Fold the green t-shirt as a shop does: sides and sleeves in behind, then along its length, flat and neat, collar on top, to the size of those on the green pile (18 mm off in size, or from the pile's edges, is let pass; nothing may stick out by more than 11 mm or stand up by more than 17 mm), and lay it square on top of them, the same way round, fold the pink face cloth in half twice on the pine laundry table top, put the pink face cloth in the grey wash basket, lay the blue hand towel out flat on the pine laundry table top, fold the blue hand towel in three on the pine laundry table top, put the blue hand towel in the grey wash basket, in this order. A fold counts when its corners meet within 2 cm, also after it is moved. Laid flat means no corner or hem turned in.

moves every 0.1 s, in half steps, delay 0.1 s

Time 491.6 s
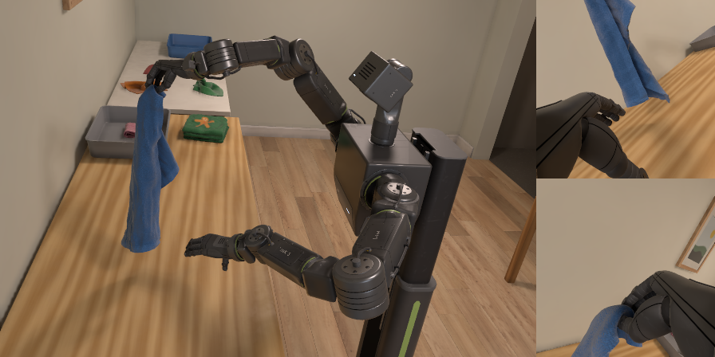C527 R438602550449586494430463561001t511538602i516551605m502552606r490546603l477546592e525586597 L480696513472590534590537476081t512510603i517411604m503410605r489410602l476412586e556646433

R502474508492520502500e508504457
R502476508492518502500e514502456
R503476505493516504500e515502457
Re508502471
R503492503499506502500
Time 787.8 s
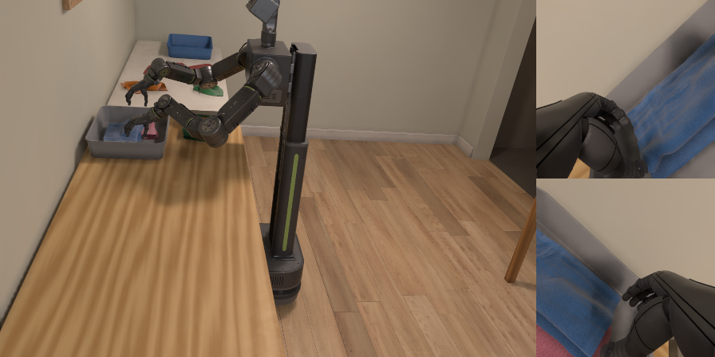C527 R367707813496600499401496488060t513503604i518575606m504575605r489576602l476577591e442685870 L379720753477597498597523512049t512491604i518430605m503430605r489429602l477428592e466689703

L489462498503500485500
L487466499503500485500l500497499
L489470498503500485500t500501500e471470507
L489470498501500485500t500501500e470466505
L489472496501500485500e470464503
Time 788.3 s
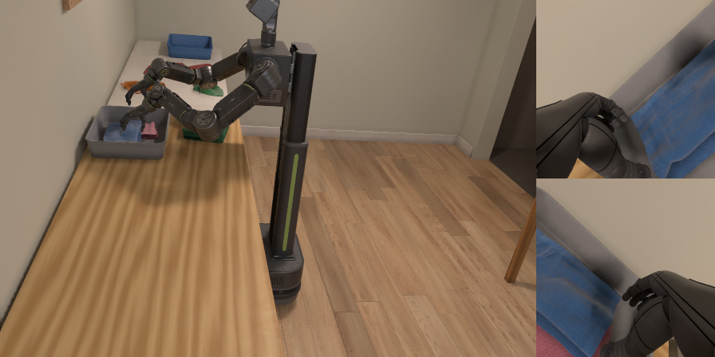C527 R367707813496600499401496488060t513503604i518575606m504575605r489576602l476577591e442685870 L376712753489599499599511512059t513496604i518425605m503425605r489425602l477423591e460683704

L489474498501500485500e472466505
L492482500
L496490501501500496500
hold
hold
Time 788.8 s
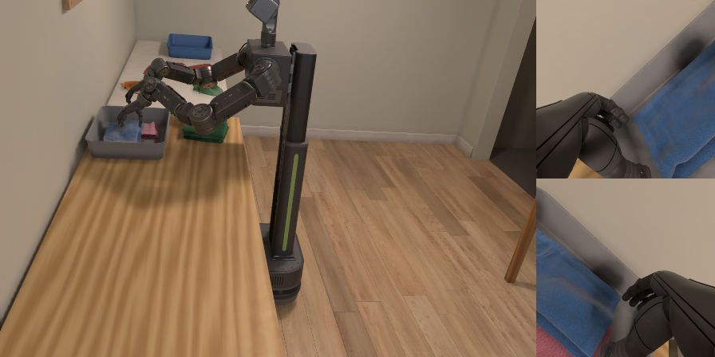C527 R367707813496600499401496488060t513503604i518575606m504575605r489576602l476577591e442685870 L374709753497600500599503512059t513497604i518425605m503425605r489425602l477423591e455677705

hold
L503500487500508500500e503486485
L504500474500514500500e509476467
L506500464500520502500e517476459
L506500457500522502500
L507500451500526500500
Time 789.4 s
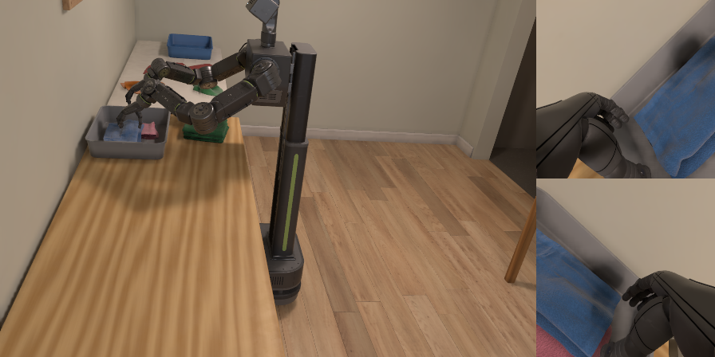C527 R367707813496600499401496488060t513503604i518575606m504575605r489576602l476577591e442685870 L375709749497600500600503505059t513497604i518425605m503425605r489425602l477423591e457674700

L508502447500530500500
L508504440500532500500
L508504437500534500500
L507502435500536500500
L507502435500536500500
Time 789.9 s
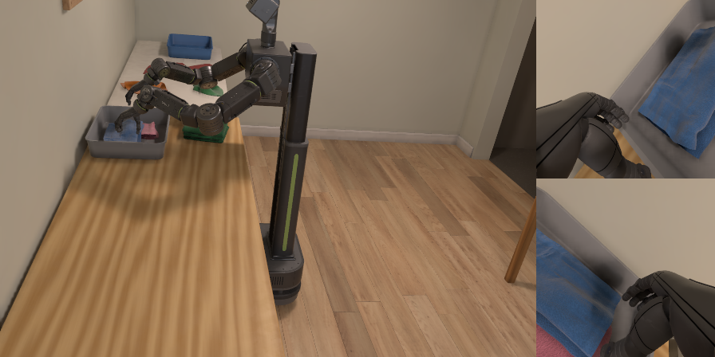C527 R367707813496600499401496488060t513503604i518575606m504575605r489576602l476577591e442685870 L376710737497600500598504482059t513497604i518425605m503425605r489425602l477423591e463671691

L508502437500534500500
L507502441500532502500
L506500447500530502500
L505500453500526500500
L507502459500522500500
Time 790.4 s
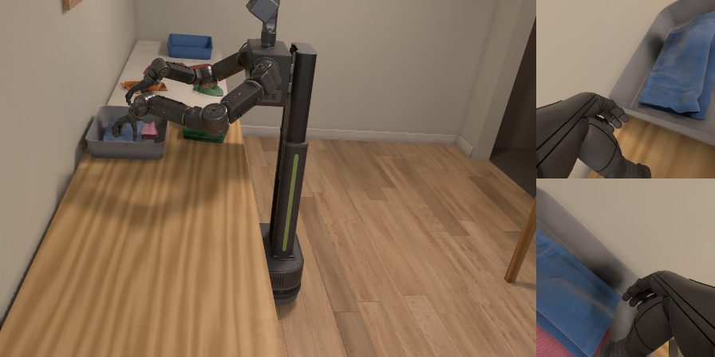C527 R367707813496600499401496488060t513503604i518575606m504575605r489576602l476577591e442685870 L377711723496600502590504456059t513497604i518425605m503425605r489425602l477423591e469669685

L506500466500520500500
L505500478
hold
hold
hold
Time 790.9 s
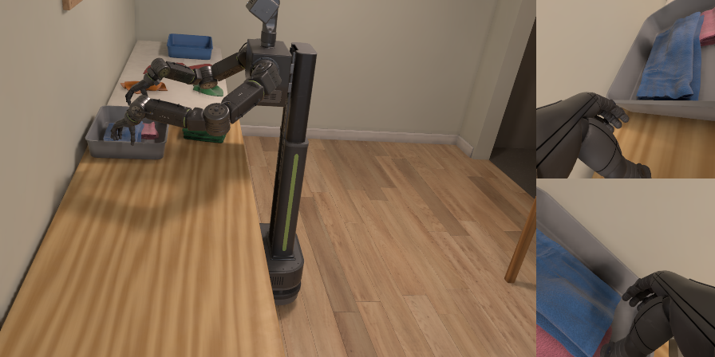C527 R367707813496600499401496488060t513503604i518575606m504575605r489576602l476577591e442685870 L377711716497600503584504445059t513497604i518425605m503425605r489425602l477423591e470668684

hold
hold
hold
L501498504
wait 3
R500500516500492500500e498488519
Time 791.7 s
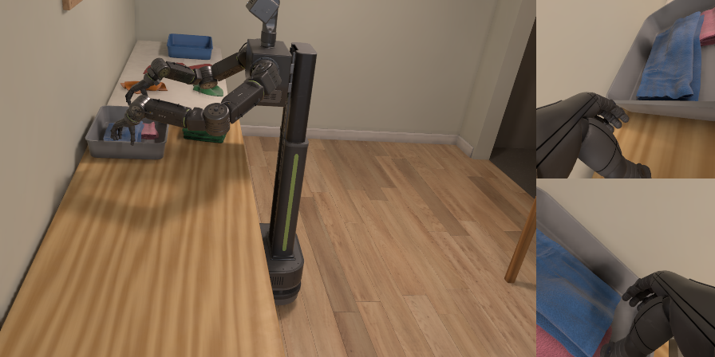C527 R367707813496600499401496488060t513503604i518575606m504575605r489576602l476577591e442685870 L377711716497600502584504445059t513497604i518425605m503425605r489425602l477423591e470668684

R497502531500486500500e499476539
R495502547500480500500e501466555
R494502555500478500500e506464558
R492502562500474500500e511470557
R491504568500472498500e516476552
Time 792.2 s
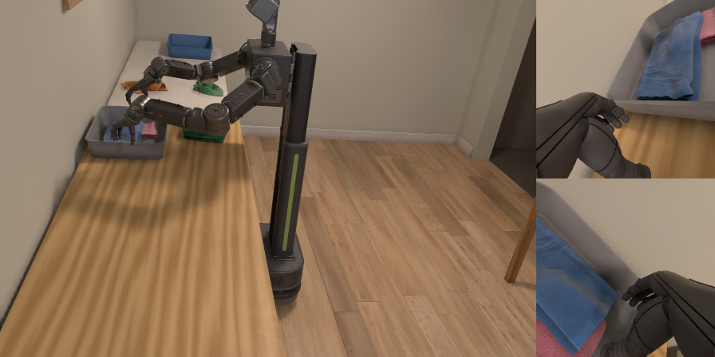C527 R366708820496600499403496477060t513503604i518575606m504575605r489576602l476577591e442680879 L377711716497600502584504445059t513497604i518425605m503425605r489425602l477423591e470668684

R491504574500468498500
R490504578498466500500
R490504580498464500500
R491506582500464500500
R490506578500466500500
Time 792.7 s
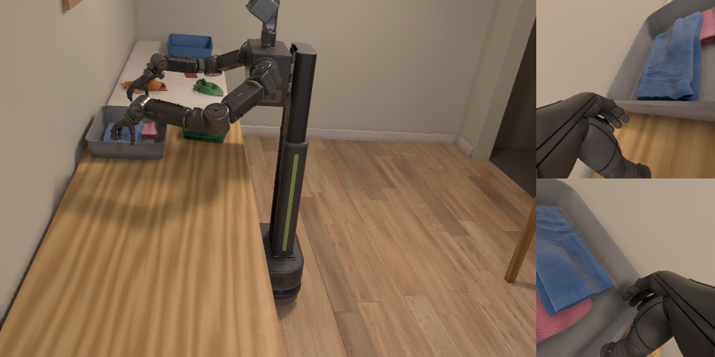C527 R364709836497600498411497454060t513503604i518575606m504575605r489576602l476577591e447676890 L377711716497600502584504445059t513497604i518425605m503425605r489425602l477423591e470668684

R491504574500468500500
R491504564500470500500
R493502557500474502500
R494502551500478502500
R496502544500480500500
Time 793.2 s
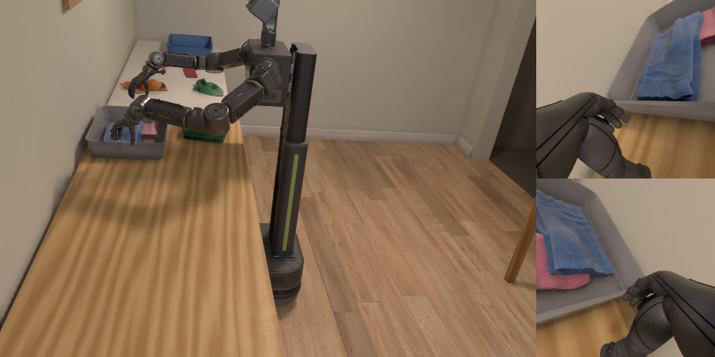C527 R361711852498600497425496434060t513503604i518575606m504575605r489576602l476577591e449673894 L377711716497600502584504445059t513497604i518425605m503425605r489425602l477423591e470668684

R498500527
R501500512
hold
hold
hold
L504500518500488498500t500499500l500501500
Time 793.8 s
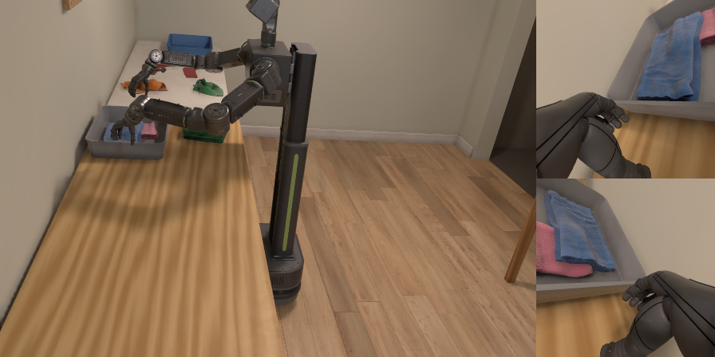C527 R361711858498600497432496427060t513503604i518575606m504575605r489576602l476577591e448672894 L377711716497600502584504445059t513497604i518425605m503425605r489425602l477423591e470668684

L502500534500476498500t500498500i500501500r500501500
L501498549500466498500m500501500l500501500
L503498555500462498500t500497500i500503500m500503500r500502500l499500500
L504498559500458498500t500494500i500503500m500502500r500502500l499499500
L504500561500456498500t500497500m500502500l499500499
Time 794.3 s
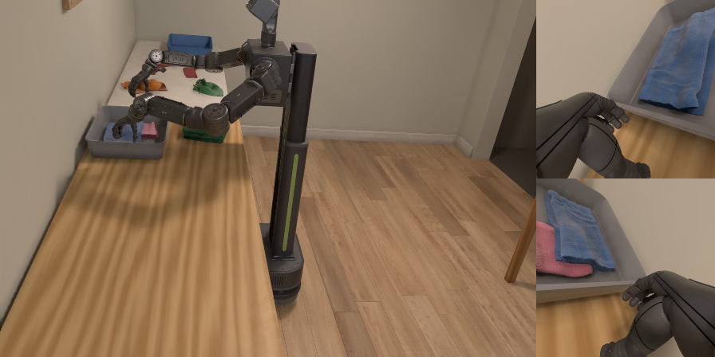C527 R361711858498600497431497427060t513503604i518575606m504575605r489576602l476577591e448672894 L377711724498600501592502461057t513495604i518426605m503426605r489426602l478427592e469669685

L503500563500456498500t500495500i500503500r500503500
L505500563500456498500t500489499i500507500m500504500r500504500l500502499
L505502563500458498500t499499500i500503500
L507502562498462500500t500493500i500504500r500504500l500503500
L508502558498470500500t500503500i500501500m500503500
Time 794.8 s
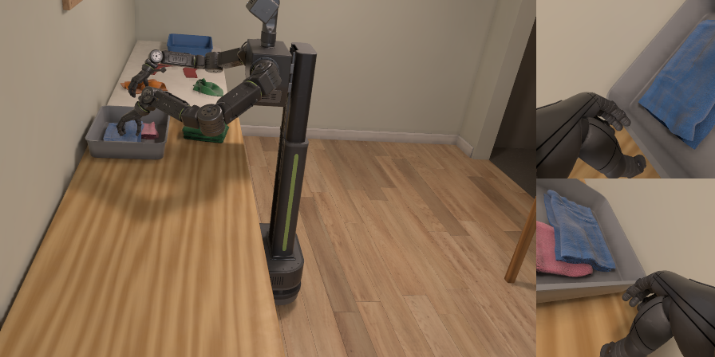C527 R361711858498600497431497427060t513503604i518575606m504575605r489576602l476577591e448672894 L378712738500600500600500494041t513485604i518433605m503430605r489430602l477429591e463673692

L510504551500478500500t500500501i500502500l500504500e473504533
L511508545500486500500t500499500m500501500r500503500e476492522
L511516538500492500500t500491499i500505500m500501500r500504500l500504500e479488515
L513538530t500498500i500503500m500505500e489502515
L512558524t500493499i500504500m500503500
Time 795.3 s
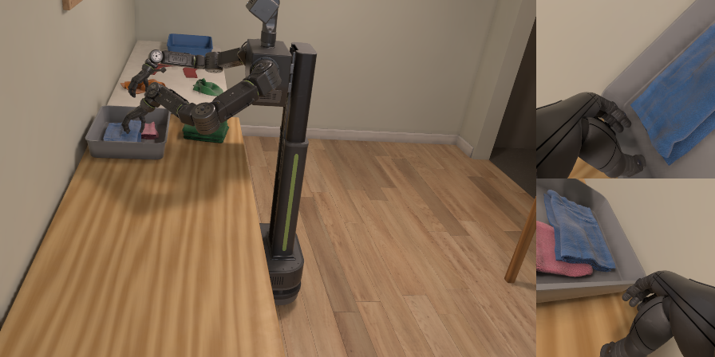C527 R361711858498600497431497427060t513503604i518575606m504575605r489576602l476577591e448672894 L380714749500600499599500511037t513484604i518435605m503432605r489434602l477433591e458673698

L510566516t500503500i499500500
L506564507501500498500t500503500i500499500m500501500
L504556501i500499500
L502548500501500496500
L502532500m500501500
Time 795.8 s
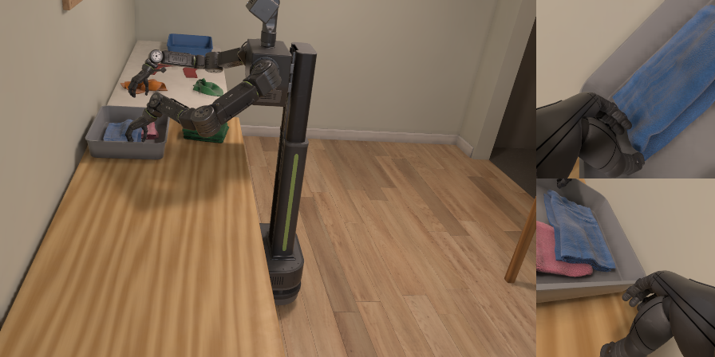C527 R361711858498600497431496427060t513503604i518575606m504575605r489576602l476577591e448672894 L381727752501600500599499512034t513484604i518437605m503436605r489436602l477435591e458678701

hold
hold
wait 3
L503498497
hold
hold
